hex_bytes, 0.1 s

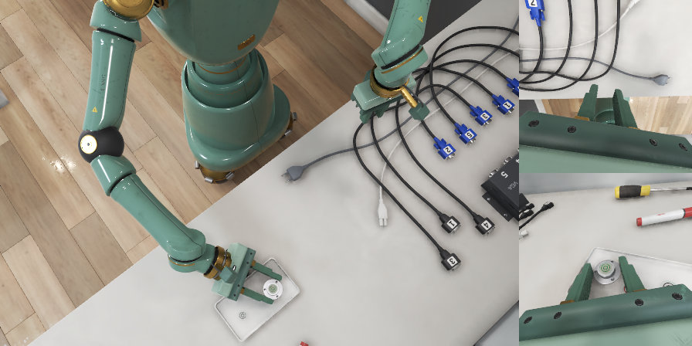R 1 975 96, 83 46 -32, -36 0 -93, 43. L 221 833 445, -1 100 0, -91 -1 -41, 25. Camera 1844, -2 94 35, 100 3 0

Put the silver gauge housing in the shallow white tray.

8008008008008008007DD800800800800800800C4C
